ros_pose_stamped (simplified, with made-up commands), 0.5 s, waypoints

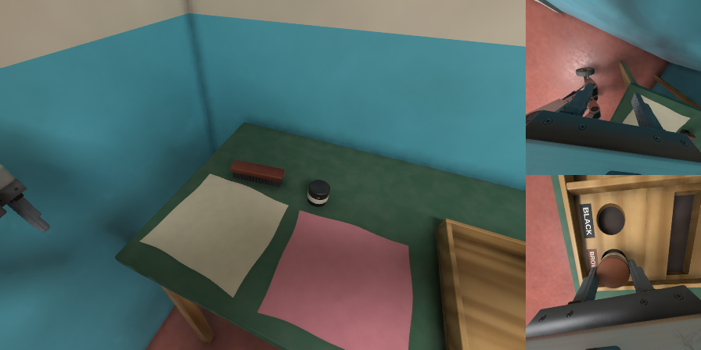R 82 -600 74, 4 17 -98, 97 -26 0, 51. L 301 369 157, 0 0 -100, 97 -26 0, 69. Base. Camera 122 0 476, 72 0 -69, 1 -100 0
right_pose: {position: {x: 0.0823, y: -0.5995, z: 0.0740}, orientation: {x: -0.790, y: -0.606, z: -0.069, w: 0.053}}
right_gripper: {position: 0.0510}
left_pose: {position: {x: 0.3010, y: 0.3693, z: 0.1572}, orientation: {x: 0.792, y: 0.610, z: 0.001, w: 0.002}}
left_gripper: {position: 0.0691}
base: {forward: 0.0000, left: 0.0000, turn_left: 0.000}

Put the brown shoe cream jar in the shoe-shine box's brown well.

right_pose: {position: {x: 0.0836, y: -0.5960, z: 0.0678}, orientation: {x: -0.790, y: -0.606, z: -0.069, w: 0.053}}
right_gripper: {position: 0.0416}
